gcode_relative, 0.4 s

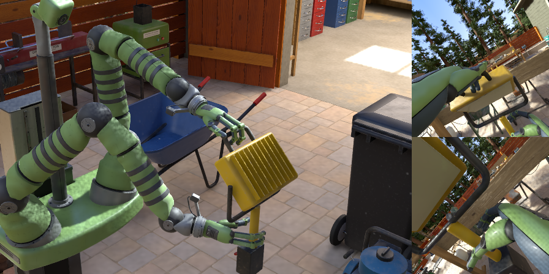R 697 196 1122, 38 91 -17, 92 -38 0, 74, tips 15 -4 144, 23 85 144, 6 85 144. L 585 194 1348, 57 0 -82, -82 0 -57, 0, tips 73 -112 91, 23 -77 120, 4 -84 130. Camera 1523 -977 2139, -59 67 -45, 75 67 2

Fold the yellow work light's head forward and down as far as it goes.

T1 G91 G1 X-2.5 Y-6.6 Z1.2 A0.0 B0.0 C0.0 S79.8
T1 M100 (thumb) 0.1 2.6 0.1
T2 G91 G1 X19.6 Y0.2 Z25.2
T2 M100 (index) 0.1 -3.2 1.7
